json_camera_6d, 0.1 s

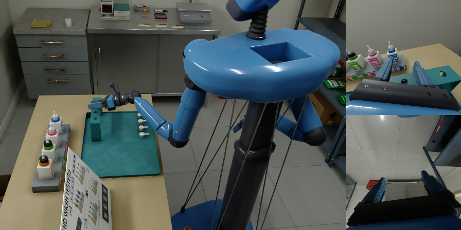R 400 75 1910, -28 41 87, -90 20 -38, 94. L -418 -54 1724, -98 17 9, 3 -30 95, 54. Base. Camera 1160, 7 -81 -58
{"right": {"position": [0.400, 0.075, 1.910], "rotation": [0.331, 0.891, -0.310, -0.901, 0.202, -0.384], "gripper": 0.094}, "left": {"position": [-0.418, -0.054, 1.724], "rotation": [-0.191, -0.938, -0.290, 0.032, -0.302, 0.953], "gripper": 0.054}, "base": [0.000, 0.000, 0.000]}

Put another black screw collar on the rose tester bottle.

{"right": {"position": [0.400, 0.076, 1.910], "rotation": [0.331, 0.891, -0.309, -0.901, 0.202, -0.384], "gripper": 0.094}, "left": {"position": [-0.385, -0.073, 1.767], "rotation": [-0.272, -0.851, -0.450, 0.179, -0.504, 0.845], "gripper": 0.054}, "base": [0.000, 0.000, 0.000]}
